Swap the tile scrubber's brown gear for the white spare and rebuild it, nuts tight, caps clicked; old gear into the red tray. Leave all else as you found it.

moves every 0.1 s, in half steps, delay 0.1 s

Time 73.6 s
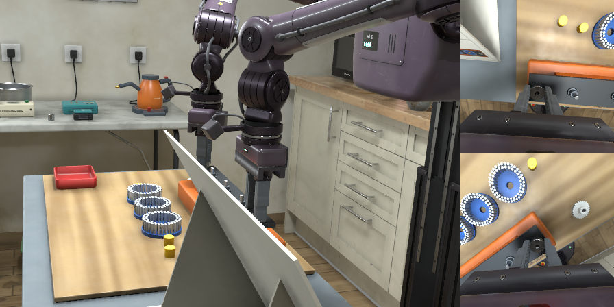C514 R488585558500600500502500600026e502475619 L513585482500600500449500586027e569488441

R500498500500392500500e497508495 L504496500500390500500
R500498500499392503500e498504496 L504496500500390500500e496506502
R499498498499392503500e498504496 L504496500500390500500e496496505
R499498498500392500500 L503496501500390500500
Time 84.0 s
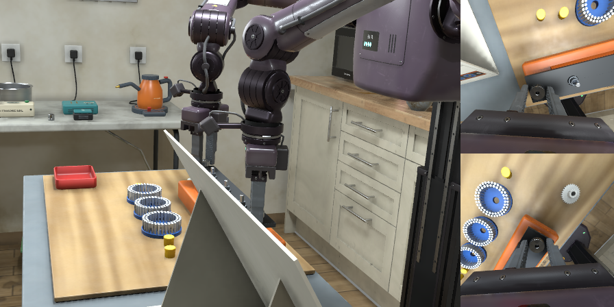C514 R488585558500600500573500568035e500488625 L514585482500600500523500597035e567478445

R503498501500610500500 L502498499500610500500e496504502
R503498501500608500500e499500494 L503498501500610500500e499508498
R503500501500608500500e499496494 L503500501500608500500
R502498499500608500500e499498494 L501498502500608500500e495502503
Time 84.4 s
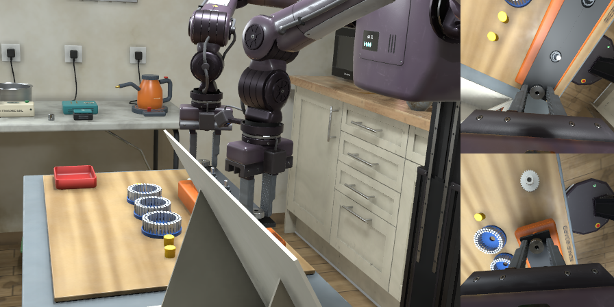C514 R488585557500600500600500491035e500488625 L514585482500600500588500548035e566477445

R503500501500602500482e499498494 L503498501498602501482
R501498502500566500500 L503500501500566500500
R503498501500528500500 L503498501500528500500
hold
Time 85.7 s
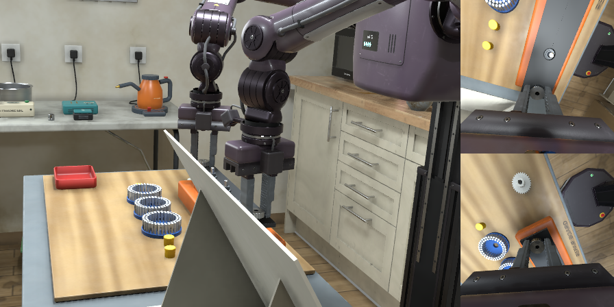C514 R488585558500600500599500516026e500484624 L514585482500600500573500568026e567482443

R504498500500392500500 L503498501500392500500
R504498500499390498500 L503498501501390502500
R504498500499390498500e503476485 L503498501500390500500e500516496
R504498500500392500500 L503498501500392500500
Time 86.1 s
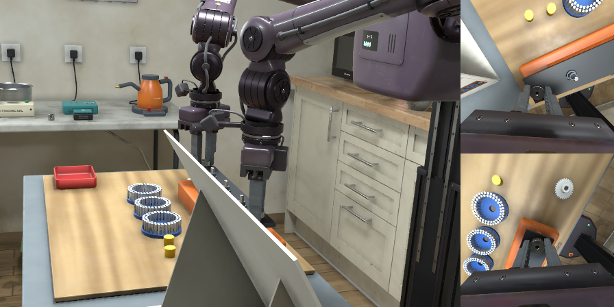C514 R488585558500600500554500584026e501478621 L514585482500600500498500600026e568486442

R505498502500392500500 L503498501500392500500
R505498502499390498500e501492493 L503498501500390500500
R505498502499390498500 L503498501500390500500e496500502
R505498502500392500500e499498494 L503498501500392500500e496494505
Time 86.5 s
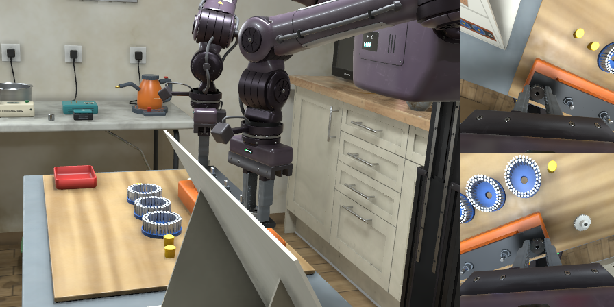C514 R488585557500600500474500597026e502475619 L514585482500600500424500566026e569488441

R505498502500390500500 L503498501500392500500
R505498502499390498500e499504498 L503498501500390500500e496498500
R505498502499392498500e498506501 L503498501501390502500
R505498502499392498500e497506499 L503498501500392500500e499506503
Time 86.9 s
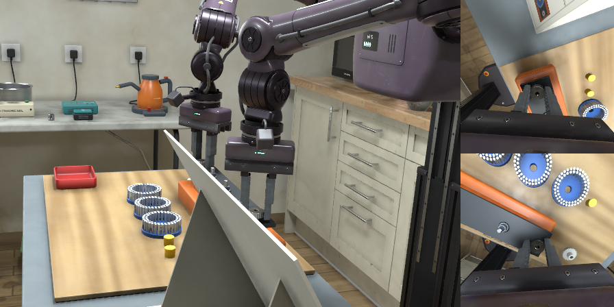C514 R488585557500600500411500546026e502475619 L514585482500600500401500488026e569489441

R504498503500390500500 L503496501500392500500e496498502
R504498503499390498500e499504498 L503496501500390500500e495496503
R504498503499392498500 L503496501500390500500e496502502
R504498503500392500500e497506499 L503496501500392500500e497496504
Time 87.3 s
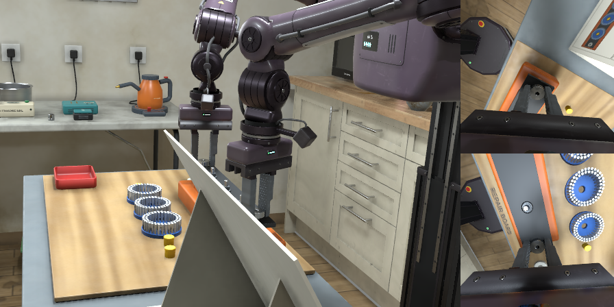C514 R488585557500600500407500464026e502474619 L514585482500600500443500418026e569489441

R504498503500390500500 L503496501500392500500
R504498503500392500500 L503496501500390500500e501512497
R504498503500400500510e502486487 L503496501501398502510
R504498503500434500509 L503496501500434500509
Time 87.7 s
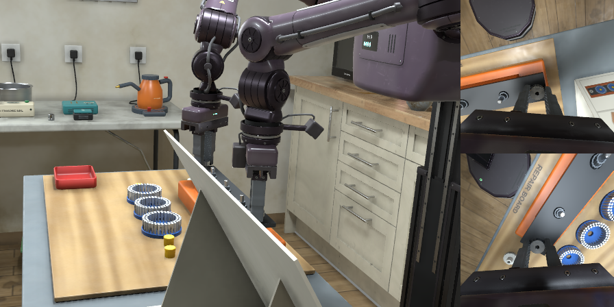C514 R488585557500600500462500408026e502472618 L514585482500600500520500402026e570490440

R504498503500472500500 L503496501500474500500
L503496501500494500500
L503498501
R500498500 L501500502500500500500
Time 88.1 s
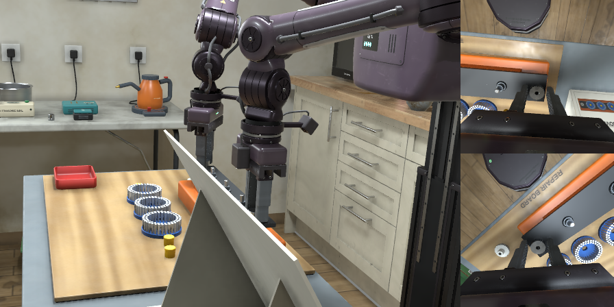C514 R489585558500600500474500404035e502471618 L514584482500600500532500405035e570491440

hold
hold
hold
hold
R501498502500546500500 L503498501500546500500
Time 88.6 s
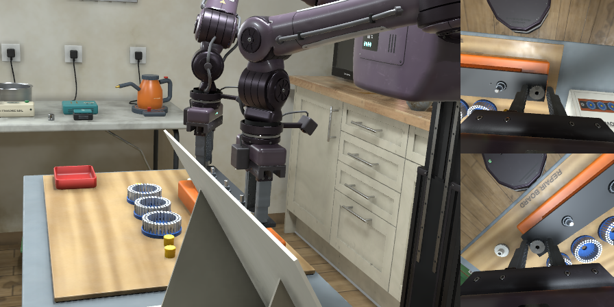C514 R489585558500600500473500404035e502472617 L514585482500600500532500405035e570491440

R501498502500592500500 L503498501500594500500e492484507
R501500502500608500500 L501498502500608500500
R501500502500608500500 L501498502498608501500
R503500501500608500500 L503498501500608500500e491480509
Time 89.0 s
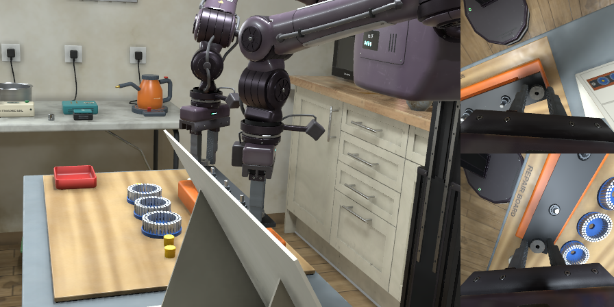C514 R488585558500600500420500440035e501477621 L514585482500600500467500406035e569488441

R503498501500610500500 L503498501500608500500
R503498501500610500500e497522506 L503498501498608501500
R501498502500608500500 L503498501500610500500
R501500502501608502500 L501498502500610500500
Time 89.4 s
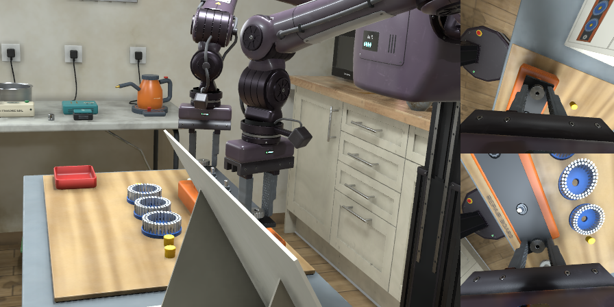C514 R488585557501600500402501520035e501482623 L514584482500600500408500461035e568483442

R501500502501608502500 L503500501500608500500e491480512
R503498501500608500500 L503498501500608500500
R503498501498610501500e499516503 L503498501498610501500
R503498501500610500500 L503498501498610501500
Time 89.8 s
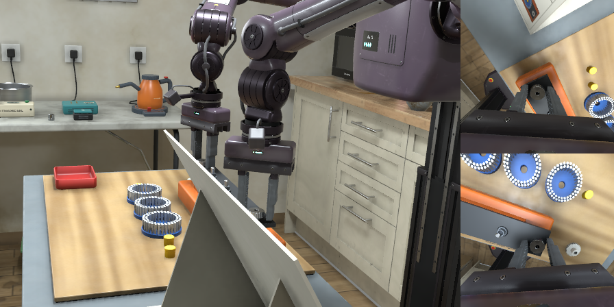C514 R488585558500600500449500586035e500487625 L514585482500600500410500543035e567479444

R503498501500608500500e497502495 L501498502500608500500e494496506
R501500502500608500500 L503498501500608500500
R503500501500608500500e498506496 L503500501500608500500e496502502
R503500501500610500500e499496494 L503500501500608500500
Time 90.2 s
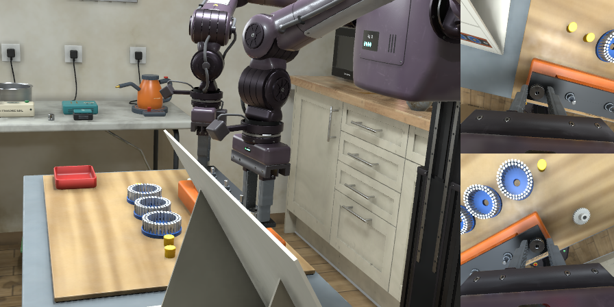C514 R488585558500600500529500596035e500488625 L514585482500600500471500596035e567477445

R503498501500610500500 L503498501500608500500e496502502
R503498501500608500500e499496494 L501496502500610500500e495504503
R501498502500608500500e499496494 L503498501500610500500e496504502
R501498502500608500500e498504496 L503500501500608500500e496504502
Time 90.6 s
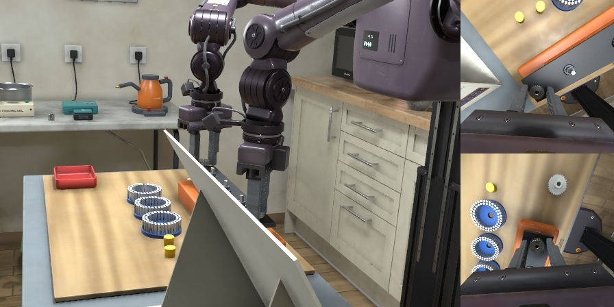C514 R488585558500600500591500542035e500487625 L514584482500600500552500585035e567477445

R503498501500610500500e499500494 L503500501500608500500
R503498501500610500500 L501498502500610500500e496504502
R501498502500608500500e499502498 L501498502500610500500
R501500502500608500500e499498494 L502498499500608500500
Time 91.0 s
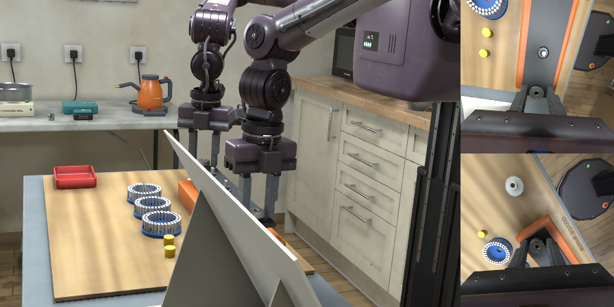C514 R488585558500600500592500461035e500488625 L514585482500600500598500519035e566477445

R502500499498602501482 L502498499498602501482
R503498501498566501500 L503498501500566500500
R504498503500526500500 L504498503500526500500
R503498501500508500500 L503500501500506500500
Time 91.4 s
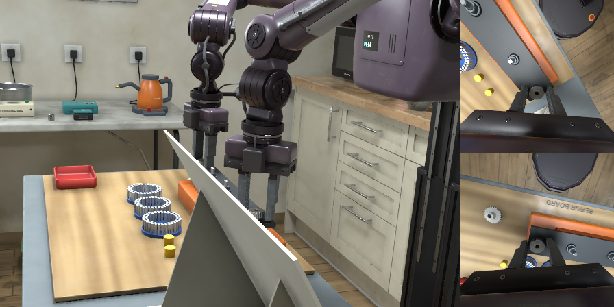C514 R488585558500600500553500415030e500489626 L514584482500600500591500459030e566474447

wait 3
L503500501
hold
hold
R501500502500452500500e500486491 L503500501500454500500
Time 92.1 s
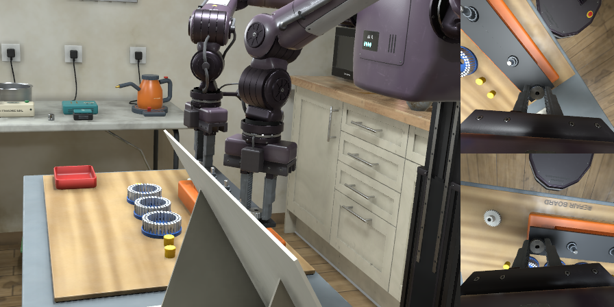C514 R488585558500600500551500414027e500489626 L514584482500600500591500458027e566474447

R501498502500406500500 L503500501500408500500
R501498502500392500500 L504500500500392500500
R501498502500390500500 L504500500500390500500
R501498502500392500500e499478482 L504500500500390500500
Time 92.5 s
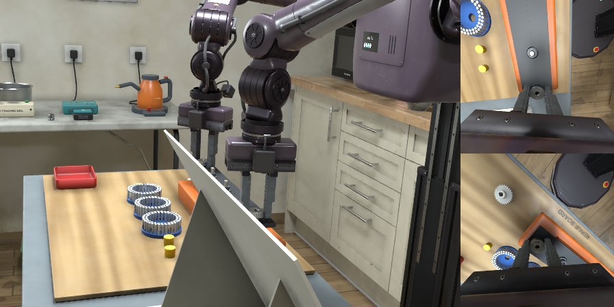C514 R488585558500600500597500475027e500485625 L514584482500600500595500532027e567479444

R501498502500392500500 L504500500500390500500
R503498501501392502500 L504500500500390500500
R503498501501392502500e501476481 L504500500500390500500e502520495
R503498501500390500500 L505500502500390500500
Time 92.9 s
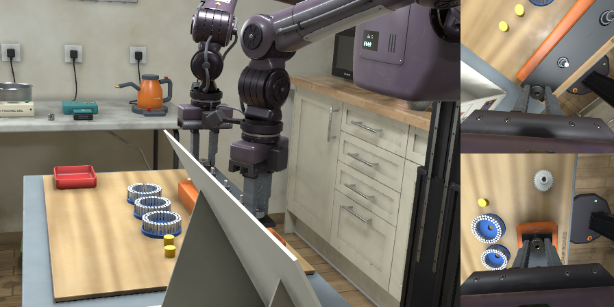C514 R488584558500600500584500554027e501480622 L513584482500600500540500592027e568483442

R503498501500390500500 L505500502501390502500
R503498501501390502500e503476480 L505500502501390502500
R503498501501392502500e502482487 L505500502500390500500
R503498501500392500500 L505500502502390499500e496514502
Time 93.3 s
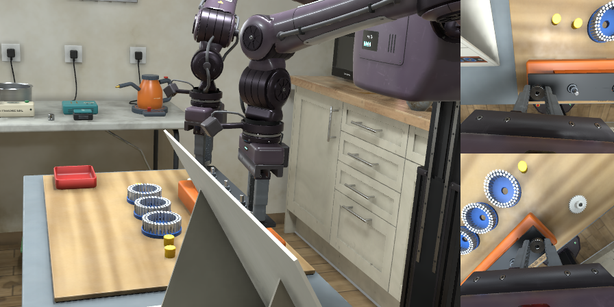C514 R488584558500600500516500599027e502475620 L513584482499600499458500591027e569488441

R503498501500390500500e498502496 L505500502502390499500e497498504
R503498501500390500500 L505500502500390500500
R503498501500392500500e498506496 L504500503500390500500e496510500
R503498501500392500500 L504498503503390501500e494498506
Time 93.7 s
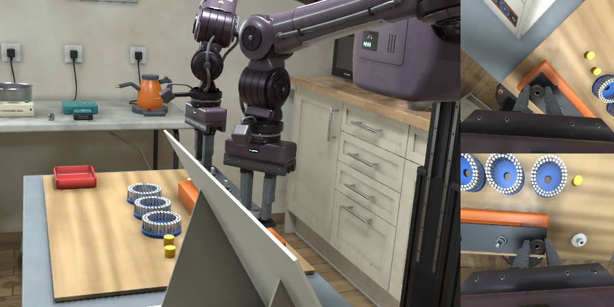C514 R488584557500600500437500578027e502475619 L514584482500600499405500530027e569489441

R501498502500392500500e498504496 L504498503501390502500
R501498502500390500500e498508501 L504498503501390502500e496504500
R501498502500390500500e497506499 L504498503501390502500e499496503
R501498502500392500500 L504498503501392502500
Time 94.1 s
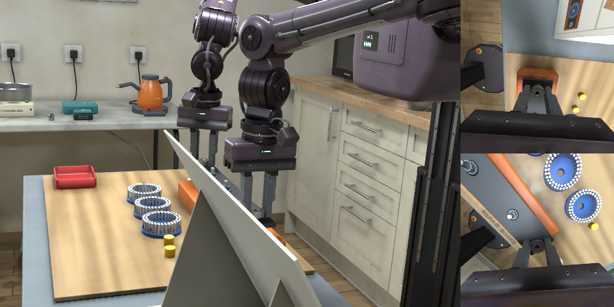C514 R488584557500600500400500505027e502475620 L514584482500600500414500449027e569488441

R501498502500392500500e498502496 L504498503501392502500e498506501
R501498502500392500500e498506501 L504498503501390502500e495496503
R501498502500392500500 L504498503500390500500
R501498502500390500500 L504498503500390500500e496512502
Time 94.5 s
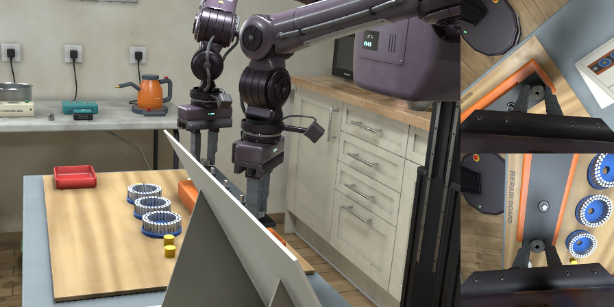C514 R488584557500600500429500430027e502474619 L514584482500600500480500402027e569489441

R501498502500396500500 L503498501500396500500
R501496502500428500500 L503496501500428500500
R501492502500464500500 L503494501500464500500
R501494502498486501500 L503494501500486500500
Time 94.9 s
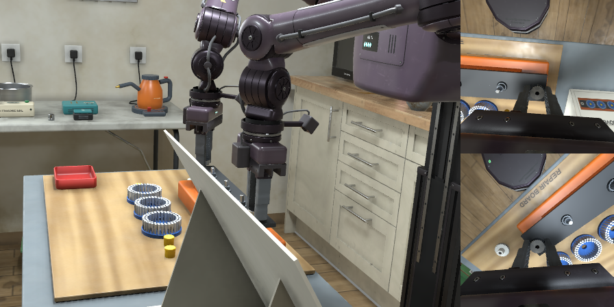C514 R488584558500600500477500403027e503470617 L514584482500600500535500406027e570491440

hold
hold
L501498502
R503496501 L501496502
R503488501 L501488502e498488501
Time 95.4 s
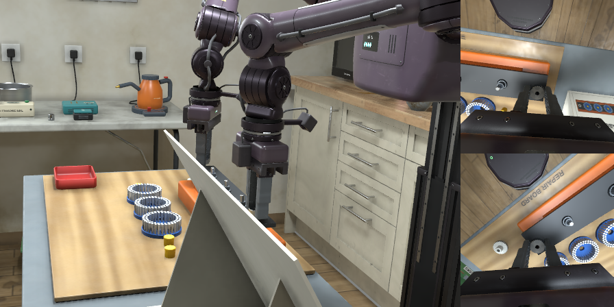C514 R488583558500600499478499402027e503470617 L514583482500600500536500407027e570491440

R500480504500502500500 L499480503500502500500e494478506
R486476512500514500500 L485474501500514500500e486472512
R468476520500526500500 L466474500500528500500e476472520
R453488527500532500500 L453486501500534500500e465486528
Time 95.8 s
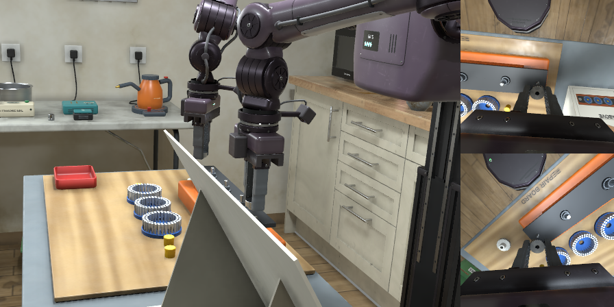C514 R485579560500600500469500405027e504468620 L510579481500600500526500403027e567485442

R446502531500532500500 L445504500498534501500e457496535
R447516533500532500500 L445518500498534501500
R453524530501532502500 L452524499500534500500
R459534525501532502500e488542502 L461534499501534502500
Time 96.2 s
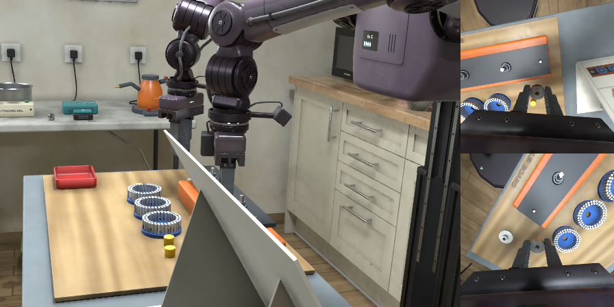C514 R472582566500600500446500416027e503472623 L498582481501600500500500400027e559485449

R466542521500532500500e486552499 L468542499499532503500
R474550519500532500500e487548493 L477548499498532501500
R482554512499532503500 L481552499500534500500
R490558507501532502500 L490556499501534502500
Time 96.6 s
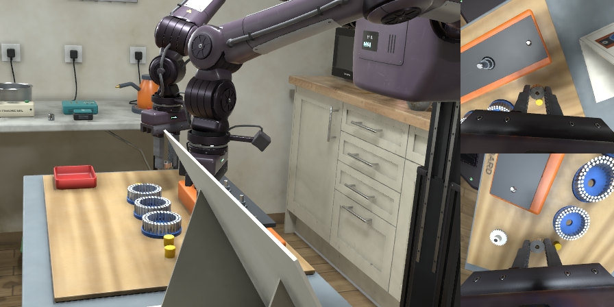C514 R466593570500600500427500432027e501482623 L491593481500600500474500404027e553490455

R496554502500530500500e491558491 L497554499501534502500
R502538499498530501500e495552503 L502538499498534501500
R503522501498530501513 L504522500498530501513
R504510503500518500500 L503508501500518500500
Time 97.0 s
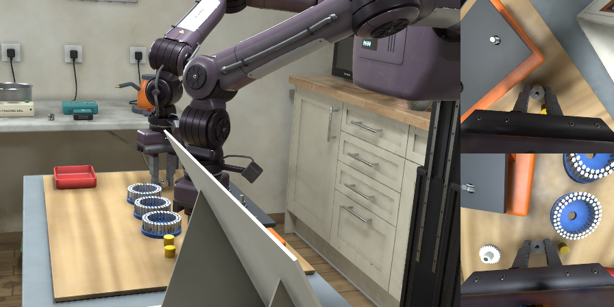C514 R465602570500600499413500451027e499491623 L491602481500600499450499413027e551493458

R503504501 L503504501500506500500
hold
hold
hold
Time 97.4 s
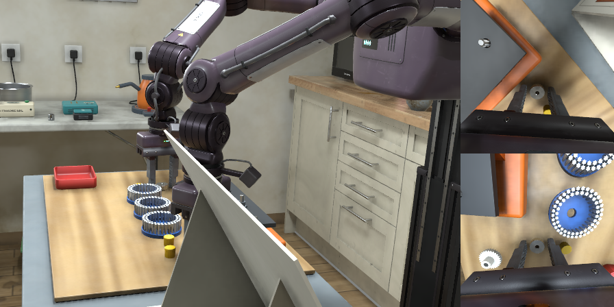C514 R465603570500600500412500453040e499492623 L491603481500600499448499415040e550494458

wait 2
R503478501 L504478500
R503456501500502500500 L503454501500502500500
R504448500500512500500 L504426503500510500500
R507452501500520500487 L507406505500518500534
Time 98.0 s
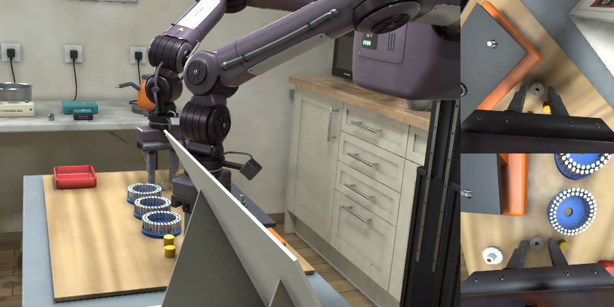C514 R465597570500600500411500455040e500488625 L491596481500600499446499416040e552488456

R507454501500524500500 L506396511500522500500
R508454498500524500500 L508398519500522500500
R510454497500524500500 L511402528500522500500
R512454496500524500500 L512406539501524497500
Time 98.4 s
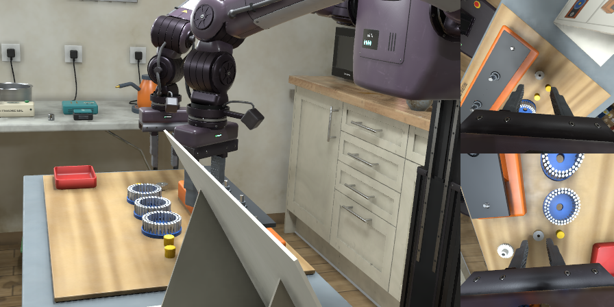C514 R466587570500600500404500471027e501484628 L492574484499600500434499425064e556476454

R518456495500524500500 L516416555501524497500e499448528
R519458494500524500500 L523432572500522500500e498442538
R526462493502524499500 L528454585500522500500e490458540
R529462491500524500500 L528478594500522500500e481480540
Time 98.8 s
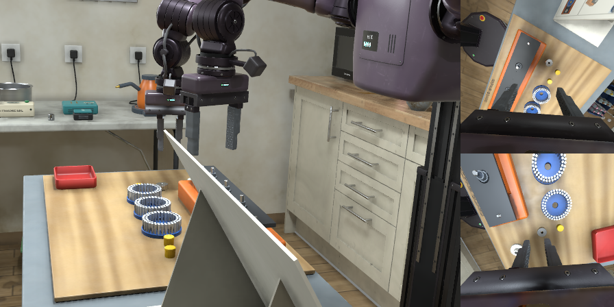C514 R470578569500600500401500490027e502481631 L495557498499600500421499438074e556465461

R535468488500524500500e503484496 L525510589500522500500
R535474485500524500500e502478492 L523540581500522500500
R539480484500524500500e502478492 L520570558500522500500
R543484483500524500500e501486493 L514586534502522499500e467554518
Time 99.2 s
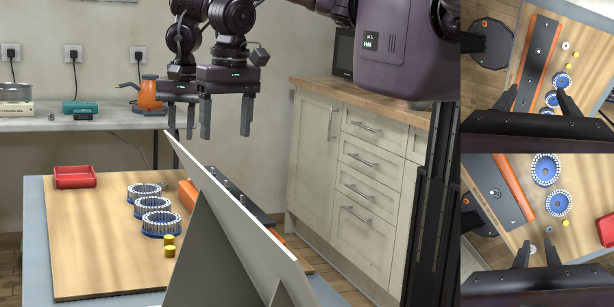C514 R477571566500600500400500509027e504477631 L500562517499600499412499453074e550467468

R549488481502524499500e500494491 L509578516502522499500e473552510
R549492481500522500500e500492491 L505558504500522500500
R533494489500512500500e500492491 L503530501501514502500
R512496498500504500500
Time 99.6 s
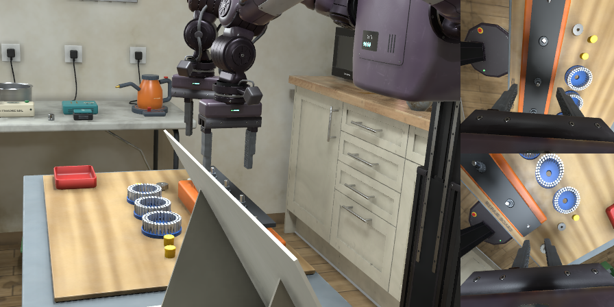C514 R486569563499600500403500525027e504475630 L501577520500600499405500468074e546475470

hold
R502500499
hold
hold
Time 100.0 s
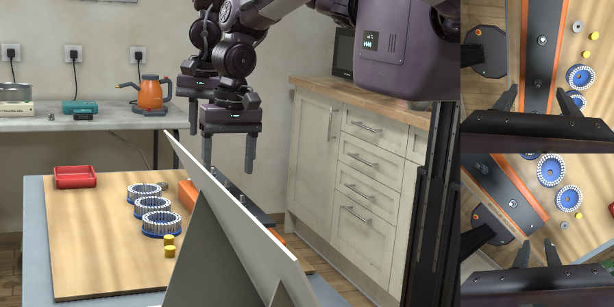C514 R487569563500600500404500526027e504475630 L501578520500600500405500468074e546475470

R504498498 L503498496
R504498495
hold
hold
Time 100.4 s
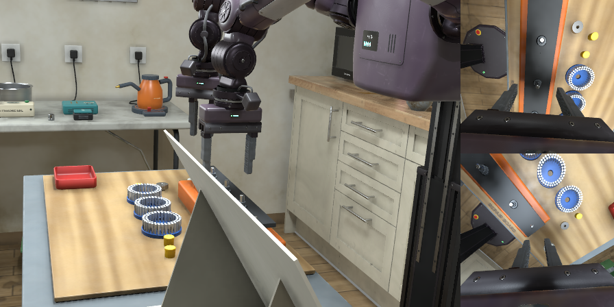C514 R487569562500600500403500526027e504475630 L501577520500600500405500468074e546475470

hold
R503498501500546500500e498504496 L502528499
R503498501500594500500e500496496 L502552499
R502500499500608500500 L502544499
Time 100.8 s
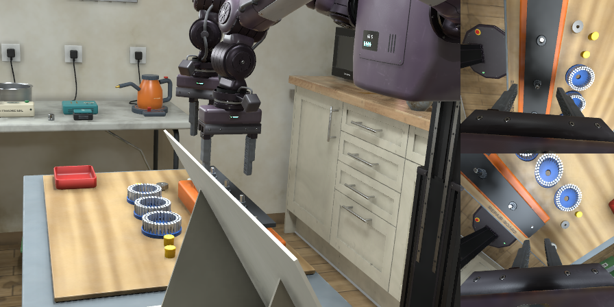C514 R487569562500600500413500549027e504475630 L501582520500600500405500468074e545479470

R502498499500608500500e497506495 L502524499500500500476
R503498501500608500500e499496494 L502510499
R504498500500610500500 L503504501
R504498498500610500500e498500492
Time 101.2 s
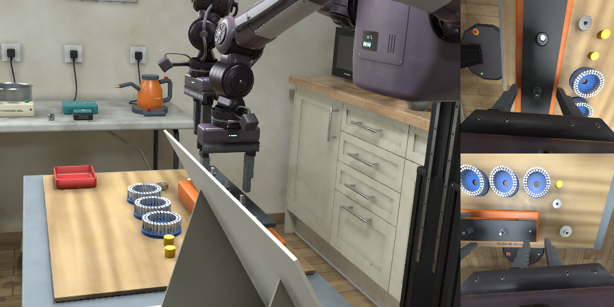C514 R487569562500600500477500597027e504475630 L501587520500600500405500468074e544481471

R502500499500608500500e500494491
R502498499500608500500
R503498501500602500500e498504496
R503498501500562500500
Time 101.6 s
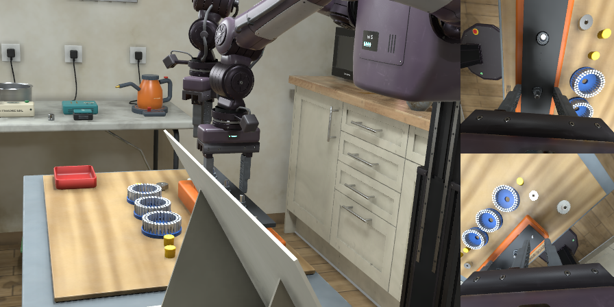C514 R487569562500600500557500582027e504475630 L501587520500600500405500468060e544481471

R504498498500520500500 L504498498
hold
hold
L502480499
